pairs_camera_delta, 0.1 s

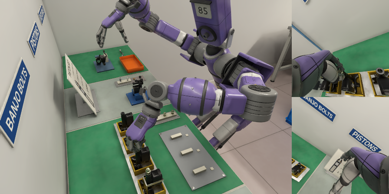R -146 -249 866, 4 80 59, -94 24 -26, 96, tips 15 -12 123, 21 106 124, 4 106 125, -13 107 122. L -30 179 695, 5 80 59, 70 -45 55, 4, tips 15 -38 124, 24 -59 125, 6 -55 124, -10 -40 59. Base. Camera 1491, -4 -80 -59

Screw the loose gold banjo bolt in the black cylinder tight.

R: position x=+0 y=+0 z=+0 | L: position x=+1 y=+1 z=+0 rotation rx=+1.6 ry=+20.9 rz=+15.4 grip=-4 thumb thumb_x=+1 thumb_y=-12 thumb_z=-4 index index_x=-2 index_y=+8 index_z=-3 middle middle_x=+0 middle_y=+3 middle_z=-2 ring ring_x=+0 ring_y=-1 ring_z=-2 | base forward=+0 left=+0 turn_left=+0.0
